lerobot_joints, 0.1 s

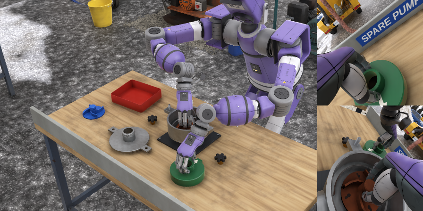R joints 121 37 -96 112 -118 55 -136, 517 -9 89, 0 0 -100, 77 64 0, 24, tips 15 28 124, 21 67 125, 4 66 125, -13 61 122. L joints 105 29 -74 72 48 -65 46, 697 143 53, 0 0 -100, -100 0 0, 48, tips 14 -15 124, 21 -79 125, 4 -78 126, -13 -71 121. Torso joints 356. Base. Camera 1634 1051 1200, -56 -62 -55, -70 71 -8
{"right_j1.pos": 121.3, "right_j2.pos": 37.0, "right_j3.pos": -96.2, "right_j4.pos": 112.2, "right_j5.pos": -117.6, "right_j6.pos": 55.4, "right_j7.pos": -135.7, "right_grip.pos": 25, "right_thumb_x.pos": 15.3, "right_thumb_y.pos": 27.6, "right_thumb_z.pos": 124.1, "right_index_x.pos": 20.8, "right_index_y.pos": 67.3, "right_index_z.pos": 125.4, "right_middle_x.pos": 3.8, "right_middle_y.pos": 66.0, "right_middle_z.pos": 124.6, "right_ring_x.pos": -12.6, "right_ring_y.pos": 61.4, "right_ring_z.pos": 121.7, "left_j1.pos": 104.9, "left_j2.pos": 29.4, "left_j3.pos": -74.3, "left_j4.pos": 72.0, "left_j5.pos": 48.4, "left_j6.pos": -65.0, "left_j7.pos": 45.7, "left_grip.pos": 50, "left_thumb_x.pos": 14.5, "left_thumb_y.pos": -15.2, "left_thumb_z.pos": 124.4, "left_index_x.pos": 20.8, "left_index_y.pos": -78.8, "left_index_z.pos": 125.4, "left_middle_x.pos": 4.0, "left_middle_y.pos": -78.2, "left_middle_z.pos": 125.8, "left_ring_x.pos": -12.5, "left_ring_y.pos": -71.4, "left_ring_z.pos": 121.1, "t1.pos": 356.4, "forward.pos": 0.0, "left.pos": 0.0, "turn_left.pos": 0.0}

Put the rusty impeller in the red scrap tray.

{"right_j1.pos": 121.5, "right_j2.pos": 37.0, "right_j3.pos": -96.1, "right_j4.pos": 112.2, "right_j5.pos": -117.4, "right_j6.pos": 55.5, "right_j7.pos": -135.7, "right_grip.pos": 9, "right_thumb_x.pos": 17.1, "right_thumb_y.pos": 49.9, "right_thumb_z.pos": 116.9, "right_index_x.pos": 20.1, "right_index_y.pos": 51.5, "right_index_z.pos": 120.4, "right_middle_x.pos": 4.1, "right_middle_y.pos": 59.3, "right_middle_z.pos": 122.9, "right_ring_x.pos": -12.6, "right_ring_y.pos": 61.0, "right_ring_z.pos": 121.7, "left_j1.pos": 105.0, "left_j2.pos": 29.5, "left_j3.pos": -74.2, "left_j4.pos": 72.2, "left_j5.pos": 48.4, "left_j6.pos": -65.2, "left_j7.pos": 45.8, "left_grip.pos": 35, "left_thumb_x.pos": 16.6, "left_thumb_y.pos": -48.1, "left_thumb_z.pos": 115.5, "left_index_x.pos": 20.1, "left_index_y.pos": -58.4, "left_index_z.pos": 121.3, "left_middle_x.pos": 4.7, "left_middle_y.pos": -65.4, "left_middle_z.pos": 122.5, "left_ring_x.pos": -12.5, "left_ring_y.pos": -71.9, "left_ring_z.pos": 121.2, "t1.pos": 356.6, "forward.pos": 0.0, "left.pos": 0.2, "turn_left.pos": 0.0}
